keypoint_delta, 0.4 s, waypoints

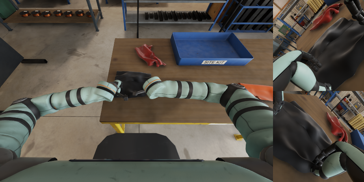R 61 530 314, -3 100 -5, 8 5 100, 1, tips 13 32 104, 17 45 105, 4 45 105. L -99 526 319, 2 100 6, -8 6 -99, 42, tips 13 -12 104, 18 -67 105, 3 -66 105. Base. Head 0 55. Camera 556, 0 86 52, 100 0 0

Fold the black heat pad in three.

R500500500500500505500500496t501511496i500493497m500496498 L500496507499500494499501503t500500500i500500500m500500500
